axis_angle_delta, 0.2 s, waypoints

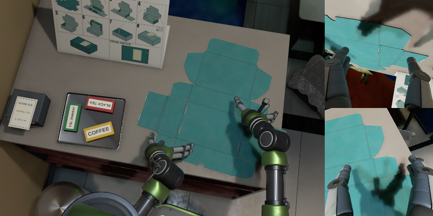R 629 -55 59, 64 -6 -77, -10 -99 -1, 126, tips 0 -75 146, 12 74 147, -12 74 147. L 406 195 64, 58 -17 -79, 3 98 -19, 126, tips 0 75 145, 12 -74 147, -12 -74 147. Base. Camera 134 137 1365, 28 9 -96, 33 -94 0

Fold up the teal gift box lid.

right position: 0.0 0.0 -1.1; thumb: 0.0 0.0 0.0; index: 0.0 0.0 0.0; middle: 0.0 0.0 0.0
left position: 0.0 0.0 -1.0
base: 0.0 0.0 0.0
